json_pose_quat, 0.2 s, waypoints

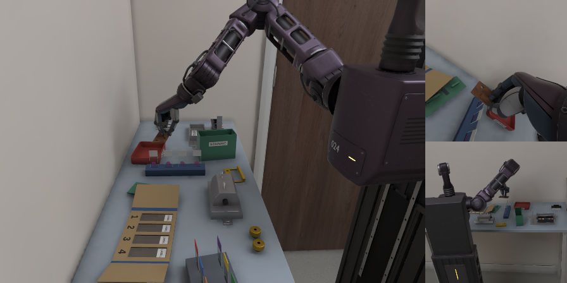R 488 -299 147, 7 -1 -100, 96 -26 7, 2, tips 13 31 104, 20 45 106, 4 45 105, -8 35 47, -18 35 43. Base. Camera 509 504 476, -18 -90 -41, -98 18 3
{"arm": {"position": [0.488, -0.299, 0.147], "rotation": [0.027, 0.794, 0.607, 0.024], "gripper": 0.002, "thumb": [0.013, 0.031, 0.104], "index": [0.020, 0.045, 0.106], "middle": [0.004, 0.045, 0.105], "ring": [-0.008, 0.035, 0.047], "little": [-0.018, 0.035, 0.043]}, "base": [0.000, 0.000, 0.000]}

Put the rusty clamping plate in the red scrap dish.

{"arm": {"position": [0.488, -0.299, 0.148], "gripper": 0.000, "thumb": [0.014, 0.043, 0.100], "index": [0.019, 0.038, 0.103], "middle": [0.005, 0.041, 0.103], "ring": [-0.008, 0.035, 0.048], "little": [-0.018, 0.034, 0.043]}, "base": [0.018, -0.096, 0.039]}
